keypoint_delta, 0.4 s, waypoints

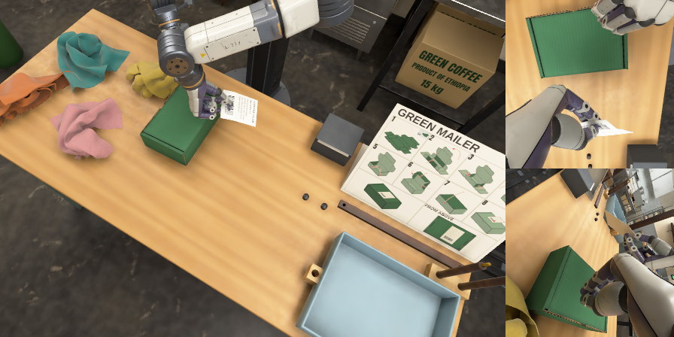R -148 750 647, -19 92 -33, 80 -4 -60, 0, tips 15 40 125, 21 52 126, 4 51 125, -13 51 121, -28 53 109. L -18 690 511, 83 55 7, 55 -83 6, 0, tips 15 -42 123, 26 -48 124, 7 -55 127, -10 -43 56, -22 -42 51. Base. Camera 884, 6 90 43, 100 -7 0

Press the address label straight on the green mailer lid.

R561526509464465454462462451t500503499i500498499m500499500r500500500l500501500 L414512557496500435496500442t504480491i493512494m498508496r500500500l500500500 B500500500
